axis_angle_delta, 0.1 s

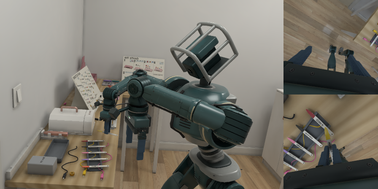R 368 -331 83, 2 0 -100, -64 -77 -1, 11. L 410 239 278, 0 0 -100, 0 -100 0, 110. Base. Camera 700 1053 712, -33 -90 -28, -94 32 9

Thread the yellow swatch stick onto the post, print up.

right position: -2.4 -4.5 0.0; rotation: -0.02 0.06 -1.00 11.0; gripper: 0.0
left position: 0.0 0.0 0.0
base: 0.0 0.0 0.0
